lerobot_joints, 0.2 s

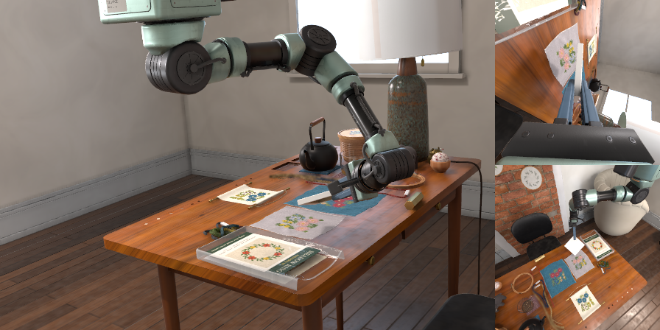R joints 17 94 133 100 -83 -110 -88, 381 -129 854, 45 77 -45, 22 39 89, 11. Torso joints 549. Camera -685 -755 1254, 75 61 -25, 62 -78 -8
{"j1.pos": 16.9, "j2.pos": 94.0, "j3.pos": 133.1, "j4.pos": 100.0, "j5.pos": -82.6, "j6.pos": -110.1, "j7.pos": -87.7, "grip.pos": 14, "t1.pos": 549.3}

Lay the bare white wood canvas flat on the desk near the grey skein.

{"j1.pos": 9.7, "j2.pos": 95.0, "j3.pos": 132.0, "j4.pos": 102.1, "j5.pos": -85.8, "j6.pos": -110.8, "j7.pos": -90.6, "grip.pos": 7, "t1.pos": 550.1}
